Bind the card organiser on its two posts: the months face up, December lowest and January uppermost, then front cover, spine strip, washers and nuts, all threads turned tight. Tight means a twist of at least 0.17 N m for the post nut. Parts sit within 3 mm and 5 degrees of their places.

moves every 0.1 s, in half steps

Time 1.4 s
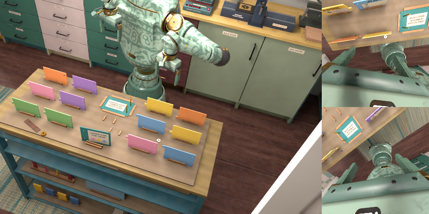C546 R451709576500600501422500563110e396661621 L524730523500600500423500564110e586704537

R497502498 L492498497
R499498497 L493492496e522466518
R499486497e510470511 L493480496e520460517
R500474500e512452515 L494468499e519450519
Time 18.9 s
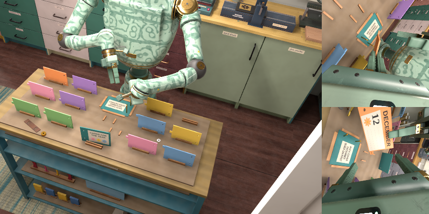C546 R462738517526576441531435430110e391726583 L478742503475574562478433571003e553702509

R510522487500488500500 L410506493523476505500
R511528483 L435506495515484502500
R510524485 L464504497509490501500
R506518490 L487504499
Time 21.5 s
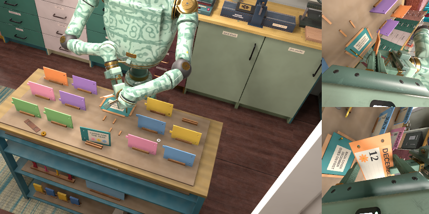C546 R468748510531576443535435432095e394727581 L463742502466565568471424558003e539703509

hold
hold
hold
hold
hold
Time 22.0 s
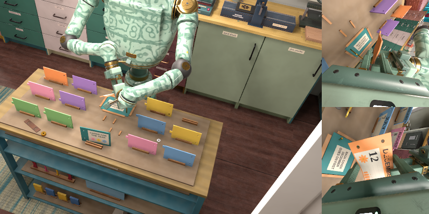C546 R468748510531576443535435432094e394727581 L463742502466565568471424558024e539703509

L505492492
L510480480
L516472470
R500504500 L518470467
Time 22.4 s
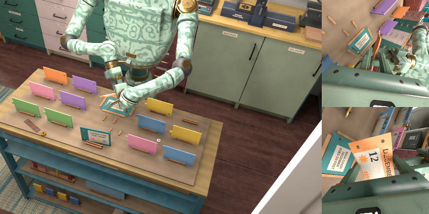C546 R468748510531576443535435432094e394727581 L465737497466565568471424558024e539700508

R498508503504506500500 L513480475
R495512511512514500500 L506490490
R491520518522524502500 L501498498
R489528526531534503500 L502502501500498500500
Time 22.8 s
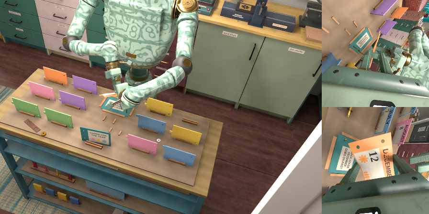C546 R467751513523583450526445420094e397728580 L467735494466565568470424558024e539697506

R486536534540544504500 L505506503499496497500
R483542539545550504500 L510510506499492494500
R485544540546552505500 L517516515497484489500
R486544541546550505500 L525522520494476482500
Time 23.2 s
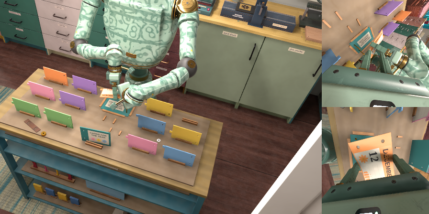C546 R463760521506597475493476403094e407732579 L469738496464568564460427556024e544699507

R488540538541544507500 L534526526493472477500
R490538531533536504500 L539530532495468474500
R493528519522524502500 L541532533494464472500
R495520511513514501500 L542534531492462471500
